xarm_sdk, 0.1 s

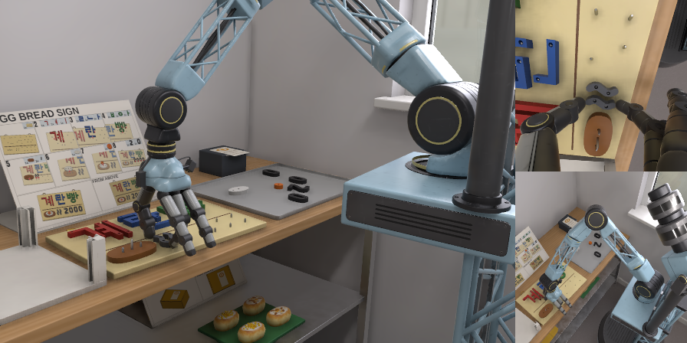R 566 296 40, 1 0 -100, -100 5 -1, 53, tips 0 -40 176, 30 114 166, 0 36 178, -30 115 165. Camera -266 1140 490, 55 -80 -25, -82 -58 3
arm.set_servo_cartesian([565.6, 295.7, 39.5, -179.7, 0.0, -92.9])
arm.set_gripper_position(294)
arm.move_thumb(0.0, -39.9, 176.2)
arm.move_index(30.3, 113.9, 165.6)
arm.move_middle(0.0, 36.0, 177.8)
arm.move_ring(-30.3, 114.6, 165.1)

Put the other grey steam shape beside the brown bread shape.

arm.set_servo_cartesian([565.7, 295.8, 40.9, -179.7, -0.1, -92.9])
arm.set_gripper_position(303)
arm.move_thumb(0.0, -41.3, 176.2)
arm.move_index(30.3, 114.7, 165.2)
arm.move_middle(0.0, 36.2, 177.7)
arm.move_ring(-30.3, 114.3, 164.6)
